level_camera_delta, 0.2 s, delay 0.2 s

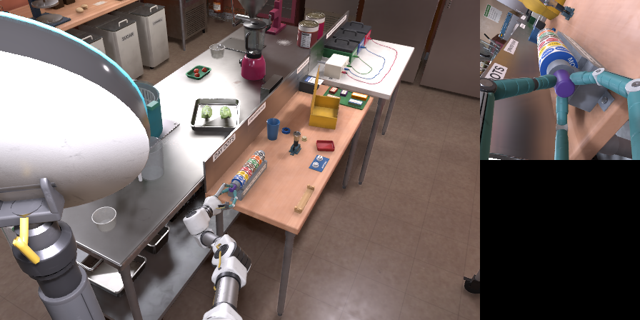R -28 1234 1331, 47 18 86, -9 98 -16, 18, tips 0 -10 198, 15 11 198, -13 11 199. Base. Camera 1318, 1 63 78, 100 -1 0

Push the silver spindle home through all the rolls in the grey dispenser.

R502499503501500500482t500504499i488495497m512495497 B500500500
